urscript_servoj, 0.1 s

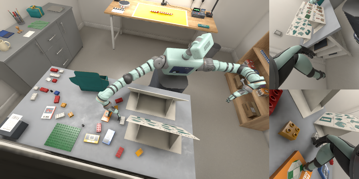R joints 53 68 10 43 125 -117 -67, 577 -577 821, 33 -11 -94, 27 96 -2, 70, tips 10 -4 104, 18 79 106, 3 79 105. L joints 10 91 34 114 145 -93 -10, 441 353 954, 13 5 -99, -40 91 0, 60, tips 13 -3 105, 17 -76 105, 4 -76 105. Torso joints 111. Base. Camera 941 -473 1741, -57 5 -82, -1 100 7
servoj([0.9301, 1.1814, 0.1740, 0.7585, 2.1756, -2.0447, -1.1721]) # right
rq_move(33) # right
set_thumb([0.010, -0.004, 0.104]) # right
set_index([0.018, 0.079, 0.106]) # right
set_middle([0.003, 0.079, 0.105]) # right
servoj([0.1670, 1.5887, 0.5918, 1.9957, 2.5327, -1.6252, -0.1734]) # left
rq_move(64) # left
set_thumb([0.013, -0.003, 0.105]) # left
set_index([0.017, -0.076, 0.105]) # left
set_middle([0.004, -0.076, 0.105]) # left
set_torso([0.111])
set_base([0.000, 0.000, 0.0000])

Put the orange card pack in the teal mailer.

servoj([0.9590, 1.1728, 0.1693, 0.7001, 2.1741, -2.0560, -1.2010]) # right
rq_move(41) # right
set_thumb([0.015, -0.001, 0.105]) # right
set_index([0.018, 0.081, 0.106]) # right
set_middle([0.003, 0.081, 0.105]) # right
servoj([0.1732, 1.5986, 0.5855, 1.9946, 2.5342, -1.6193, -0.1731]) # left
rq_move(66) # left
